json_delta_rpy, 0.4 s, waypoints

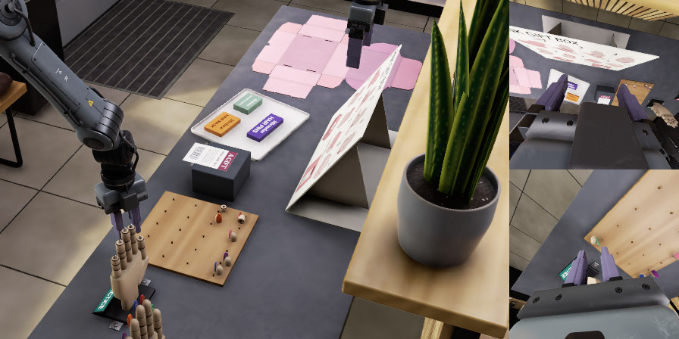R 208 -480 81, 10 -6 -99, 58 82 0, 27. L 575 -54 377, 0 0 -100, 0 -100 0, 94. Base. Camera 821 -1441 1163, -25 73 -63, 94 35 3

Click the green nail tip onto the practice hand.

{"right": {"position": {"x": -0.9, "y": 2.7, "z": -51.6}, "rotation": {"roll": 0.0, "pitch": -0.3, "yaw": -4.8}}, "left": {"position": {"x": 0.1, "y": -0.1, "z": 0.0}}}
